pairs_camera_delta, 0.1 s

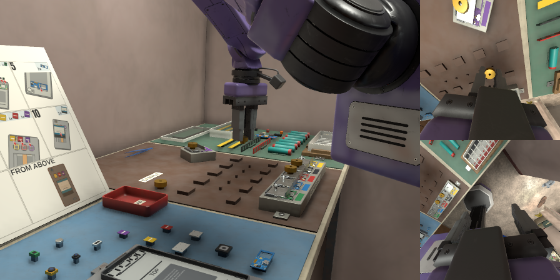R 439 -235 897, -4 98 21, 86 -8 50, 94. L 79 -12 893, -4 98 21, 82 -9 56, 23. Base. Camera 252, 3 -98 -21

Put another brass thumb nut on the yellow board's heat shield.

R: position x=+0 y=+0 z=+0 rotation rx=+0.0 ry=+0.0 rz=+0.1 | L: position x=+72 y=+6 z=-15 rotation rx=+1.1 ry=-29.8 rz=-6.4 grip=-11 | base forward=+0 left=+0 turn_left=+0.0
